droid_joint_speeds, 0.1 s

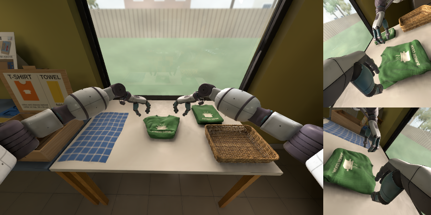R joints 97 40 -69 79 94 -54 -32, 876 -142 87, 6 11 -99, 50 86 12, 39, tips 21 29 153, 30 88 155, 6 89 154. L joints 100 40 -73 77 98 -53 -34, 877 139 83, 5 -10 -99, -48 87 -11, 39, tips 22 -29 153, 30 -89 154, 6 -89 154. Torso joints 412. Base. Head 0 35. Camera 233 0 581, 82 0 -57, 0 -100 0

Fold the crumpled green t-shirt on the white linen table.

[-0.08, -0.17, 0.11, -0.33, 0.32, -0.20, -0.76, 0.66, 0.000, 0.000, 0.000, 0.000, 0.000, 0.000, 0.000, 0.000, 0.000, -0.04, -0.16, 0.02, -0.32, 0.38, -0.18, -0.75, 0.67, 0.000, 0.000, 0.000, 0.000, 0.000, 0.000, 0.000, 0.000, 0.000, 0.004, 0.000, 0.000, 0.00, 0.00, 0.00]
